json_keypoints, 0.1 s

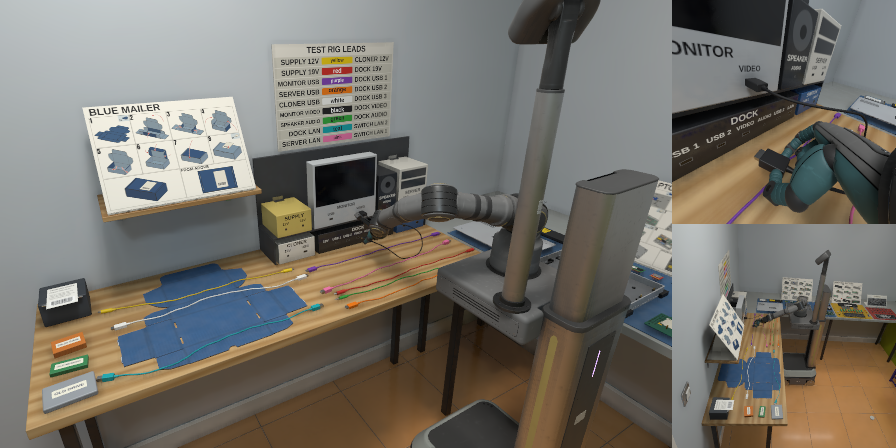R 549 160 59, 54 19 -82, 33 -94 0, 9, tips 16 23 92, 16 52 93, 5 38 52. Base. Camera -615 1004 753, 78 -47 -40, -52 -85 -1
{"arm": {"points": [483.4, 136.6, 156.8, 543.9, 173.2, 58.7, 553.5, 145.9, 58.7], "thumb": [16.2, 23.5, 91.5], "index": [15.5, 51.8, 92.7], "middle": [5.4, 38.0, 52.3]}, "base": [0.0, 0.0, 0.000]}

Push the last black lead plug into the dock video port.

{"arm": {"points": [494.7, 132.0, 141.5, 561.7, 151.9, 43.4, 564.6, 132.1, 43.4], "thumb": [16.2, 34.5, 85.5], "index": [17.5, 39.8, 85.7], "middle": [5.4, 38.0, 51.3]}, "base": [0.0, -0.1, 0.000]}
